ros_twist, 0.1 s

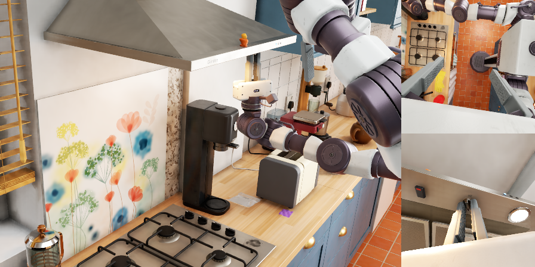R 711 -199 1656, 7 0 100, -51 -86 4, 13. L 366 115 1688, 1 -44 -90, -99 14 -7, 104. Camera 100 977 1899, 51 -78 -36, -82 -57 5

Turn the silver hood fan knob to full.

right_twist: {linear: {x: 0.001, y: 0.001, z: 0.000}, angular: {x: 0.00, y: 0.00, z: 0.00}}
right_gripper: {position: 0.024}
left_twist: {linear: {x: 0.000, y: 0.001, z: 0.000}, angular: {x: 0.00, y: 0.00, z: 0.00}}
left_gripper: {position: 0.104}
